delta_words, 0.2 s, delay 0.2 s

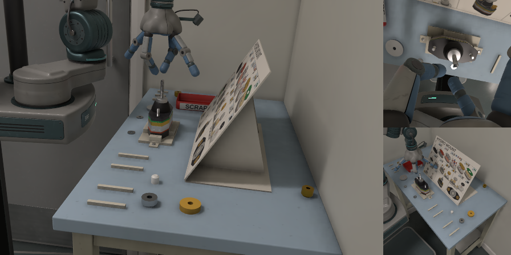R -69 248 1038, 0 100 0, -63 0 -78, 12, tips 0 -16 156, 122 0 139, 0 15 156, -122 0 139. Base. Camera 430, 3 37 93, 100 -7 0

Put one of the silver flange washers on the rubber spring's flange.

R left 8 down 11 away 13 ccw 17 close 7t500504499i498500503m500494498r502500503 B500500500
